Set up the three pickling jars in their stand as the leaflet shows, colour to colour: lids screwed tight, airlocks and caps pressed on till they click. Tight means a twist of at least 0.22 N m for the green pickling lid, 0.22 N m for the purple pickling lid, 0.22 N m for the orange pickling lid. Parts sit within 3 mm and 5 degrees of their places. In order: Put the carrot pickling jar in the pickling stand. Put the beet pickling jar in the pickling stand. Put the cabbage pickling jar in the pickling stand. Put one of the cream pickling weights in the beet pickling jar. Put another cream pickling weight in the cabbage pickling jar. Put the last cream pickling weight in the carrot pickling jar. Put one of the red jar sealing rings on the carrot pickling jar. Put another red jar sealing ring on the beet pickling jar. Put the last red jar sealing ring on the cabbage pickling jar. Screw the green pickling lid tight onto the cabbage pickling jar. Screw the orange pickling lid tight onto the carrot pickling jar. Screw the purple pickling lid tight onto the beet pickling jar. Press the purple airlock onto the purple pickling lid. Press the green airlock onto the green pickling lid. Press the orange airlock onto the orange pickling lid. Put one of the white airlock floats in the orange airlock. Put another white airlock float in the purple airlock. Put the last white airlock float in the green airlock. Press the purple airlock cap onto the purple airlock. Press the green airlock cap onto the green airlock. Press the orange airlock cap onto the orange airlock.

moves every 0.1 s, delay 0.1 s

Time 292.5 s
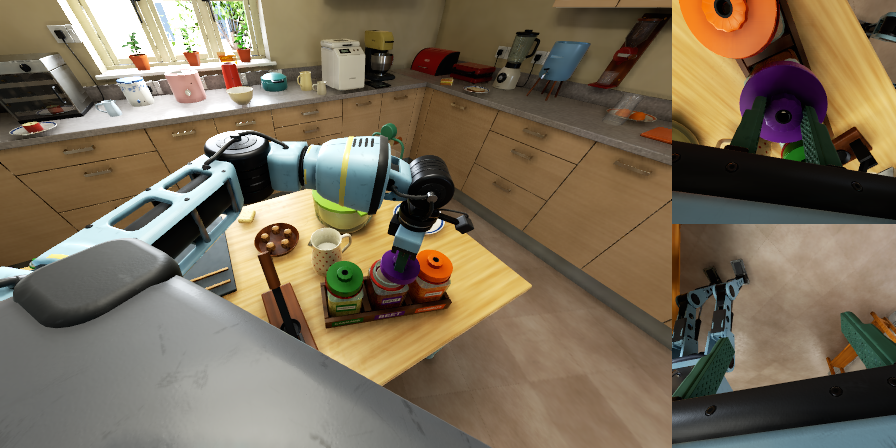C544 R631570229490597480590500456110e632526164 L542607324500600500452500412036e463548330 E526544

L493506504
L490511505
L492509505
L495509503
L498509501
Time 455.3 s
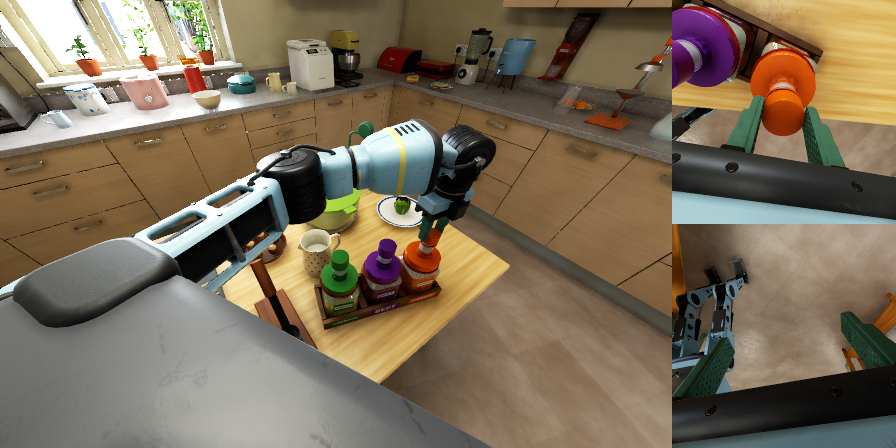C544 R632570229490597480590500456110e632526164 L561601339500600500590500544040e485551321 E526544

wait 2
L500501500
L500502500
L500504500
L500505500
L500506500
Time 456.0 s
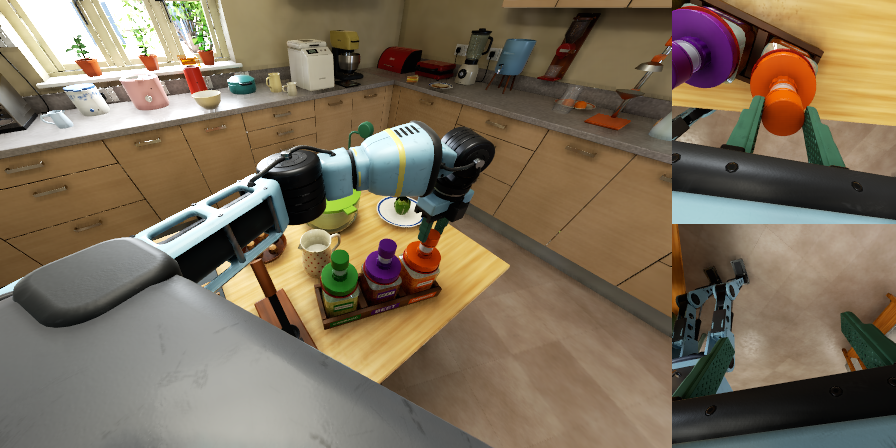C544 R632570229490597480590500456110e632526164 L561602339500600500590500544040e485552322 E526544

L500507500
hold
hold
L500503501
L500500501
L500498500
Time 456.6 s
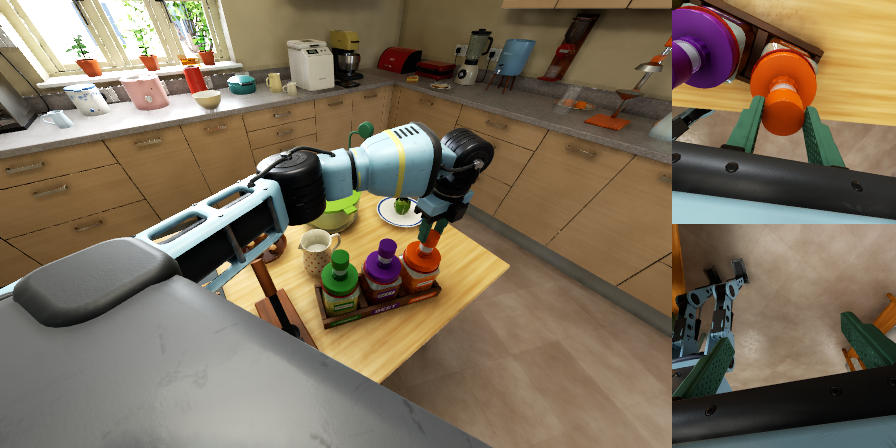C544 R632570229490597480590500456110e632526165 L561602339501600500590500544040e485552322 E526544

L500496500
hold
hold
hold
L500498500500500501513
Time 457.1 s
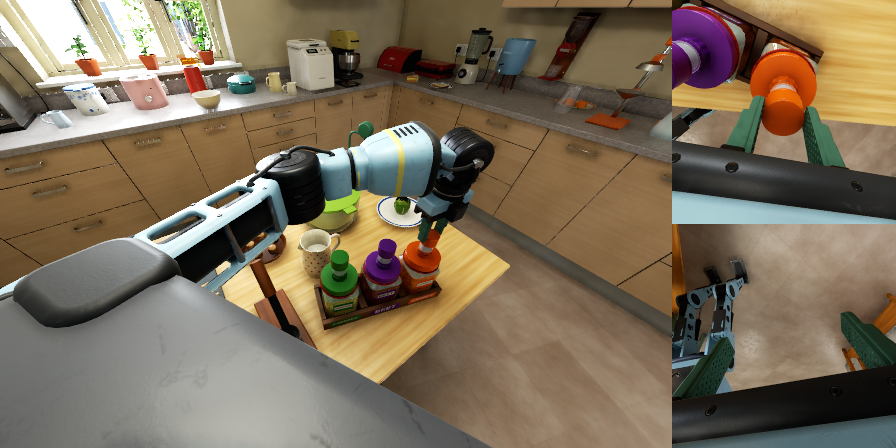C544 R631570229490597480590500456110e632526164 L561602339500600500590500544040e485552321 E526544

hold
L500494500500500500500
L500491499500500500522
L500484495
L501481489
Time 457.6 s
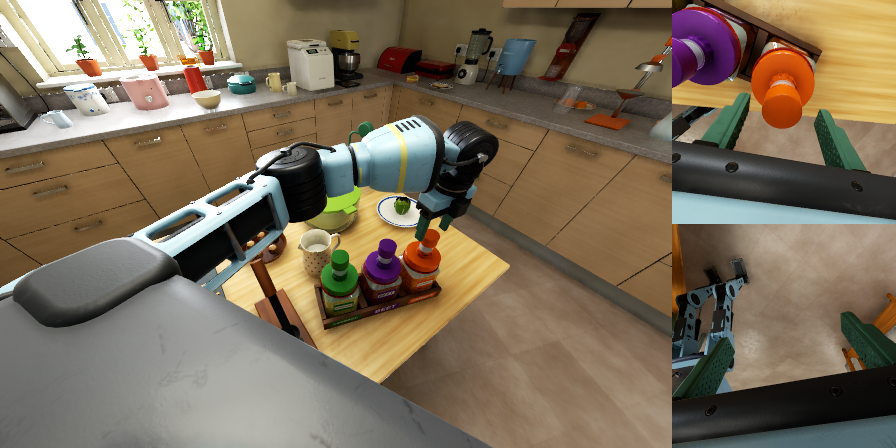C544 R632570229490597480590500456110e632526164 L561598339500600500590500544074e485550321 E526544

L502486476
L504493463
L505497454
L505498450
L505498449
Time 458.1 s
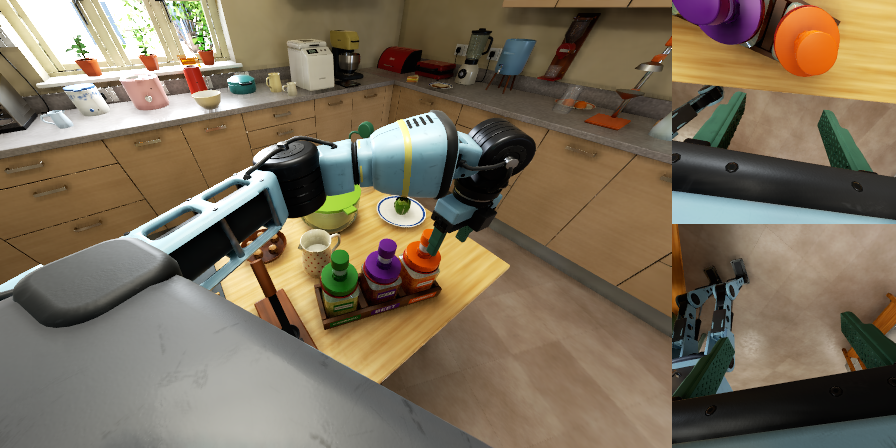C544 R632570229490597480590500456110e632526164 L563593321500600500590499544075e485548322 E526544

L505498452
L505498459
L503499468
L502499478
L501499487
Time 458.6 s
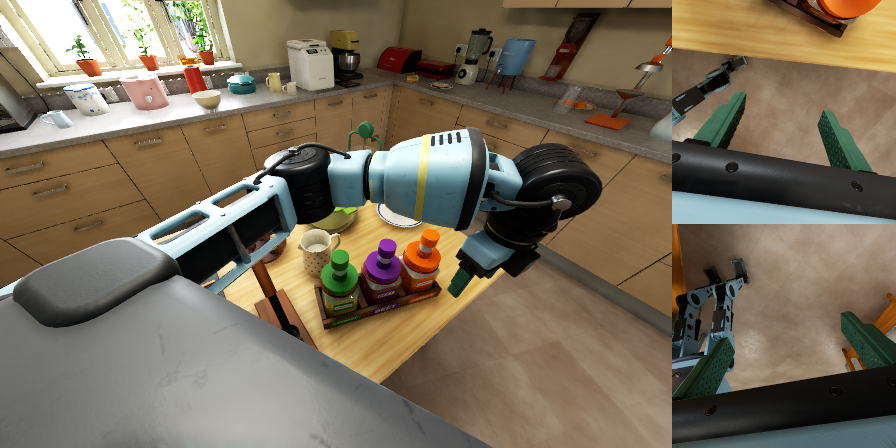C544 R632570229490597480590500456110e632526164 L565592299501600500590499544075e489549319 E526544

hold
L501500498
hold
L500500500
hold
